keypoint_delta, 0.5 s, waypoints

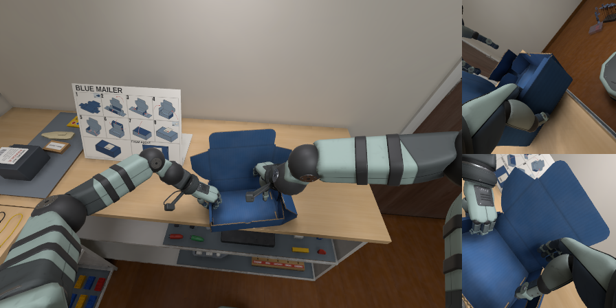R 91 545 353, -1 100 2, -21 -2 98, 72, tips 13 -3 105, 18 82 106, 3 81 105, -11 81 102. L -70 673 347, 4 100 -1, -100 4 7, 3, tips 12 -32 103, 14 -49 104, 2 -47 103, -10 -46 101. Base. Head 6 49. Camera 1512, 0 75 66, 100 0 0

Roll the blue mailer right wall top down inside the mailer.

R519546502499500500502500501t500500500i500500500m500499500r500500500 L500500500505499500496500501t501476488i503517493m502509495r500502499 B500500500
